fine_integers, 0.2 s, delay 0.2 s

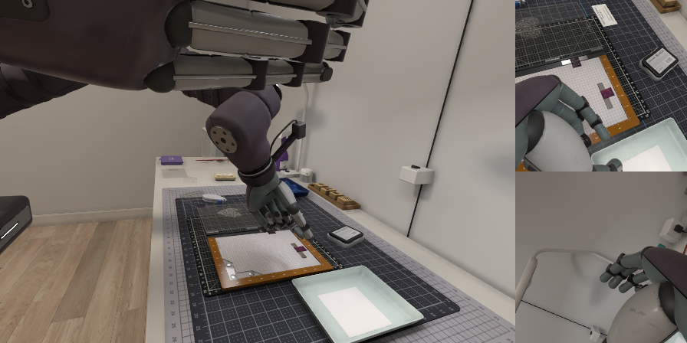R 535 -315 437, 73 67 14, 69 -72 -10, 114, tips 15 -24 137, 21 109 141, 4 109 141, -13 110 136, -28 111 118. L 737 -135 127, 53 -43 -73, -13 -90 43, 11, tips 15 -22 139, 15 -62 140, 7 -35 80, -9 -32 70, -22 -32 62. Camera 485 -502 366, 36 89 -27, 93 -35 8
53537,-31470,43663,-16446,-5498,-18120,11420,1511,-2437,13742,2105,10921,14063,394,10946,14055,-1255,10999,13595,-2808,11108,11815,73668,-13467,12680,25621,-5,7841,1138,1526,-2210,13913,1543,-6161,14017,693,-3534,7961,-885,-3222,6994,-2202,-3180,6245

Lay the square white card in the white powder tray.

53577,-31444,43649,-16458,-5502,-18131,11420,1511,-2436,13742,2106,10920,14064,394,10946,14055,-1255,10998,13595,-2808,11107,11815,68213,-10460,16312,25701,-598,7805,1118,1531,-2220,13914,1540,-6201,14011,694,-3537,7974,-885,-3244,6968,-2204,-3178,6253
